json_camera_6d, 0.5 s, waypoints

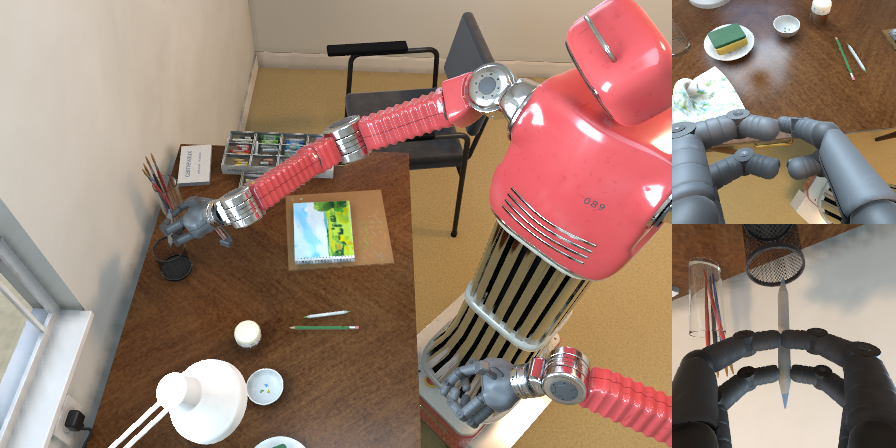R -385 1 1286, -79 15 59, -36 66 -65, 0, tips 18 -9 130, 18 4 130, -18 13 130, -18 -12 130. L 217 327 1066, -73 30 61, 17 -79 59, 0, tips 0 0 147, 18 -12 108, -18 -11 109, -18 11 108. Camera 1992, 1 -60 -80
{"right": {"position": [-0.385, 0.001, 1.286], "rotation": [0.494, 0.733, 0.468, -0.364, 0.663, -0.654], "gripper": 0.000, "thumb": [0.018, -0.009, 0.130], "index": [0.018, 0.004, 0.130], "middle": [-0.018, 0.013, 0.130], "ring": [-0.018, -0.012, 0.130]}, "left": {"position": [0.217, 0.327, 1.066], "rotation": [-0.660, -0.537, -0.526, 0.170, -0.788, 0.591], "gripper": 0.000, "thumb": [0.000, 0.000, 0.147], "index": [0.018, -0.012, 0.108], "middle": [-0.018, -0.011, 0.109], "ring": [-0.018, 0.011, 0.108]}}

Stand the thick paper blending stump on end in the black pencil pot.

{"right": {"position": [-0.395, 0.006, 1.296], "rotation": [0.521, 0.657, 0.546, -0.353, 0.748, -0.562], "gripper": 0.000, "thumb": [0.018, -0.007, 0.130], "index": [0.018, 0.001, 0.129], "middle": [-0.018, 0.010, 0.129], "ring": [-0.018, -0.010, 0.129]}, "left": {"position": [0.217, 0.327, 1.066], "rotation": [-0.660, -0.537, -0.526, 0.170, -0.788, 0.591], "gripper": 0.000, "thumb": [0.000, 0.000, 0.147], "index": [0.018, -0.011, 0.108], "middle": [-0.018, -0.012, 0.109], "ring": [-0.018, 0.012, 0.109]}}
